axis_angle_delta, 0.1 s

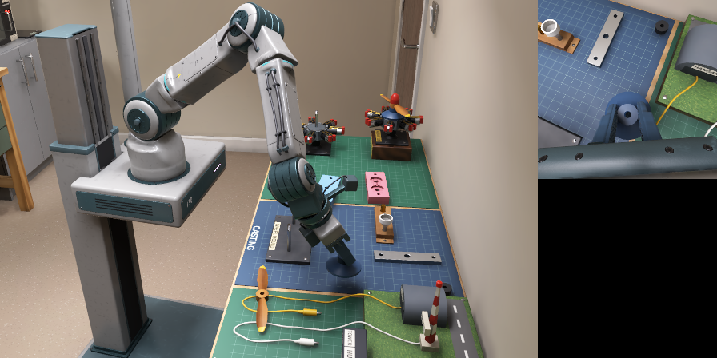R 593 -250 887, 43 29 -85, 57 -82 1, 26. Base. Camera 693 -1147 1530, -24 85 -47, 96 27 -1

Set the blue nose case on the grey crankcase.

position: -1.2 4.3 2.8; rotation: 0.00 0.00 1.00 3.5; gripper: 0.0
base: 0.0 0.0 0.0
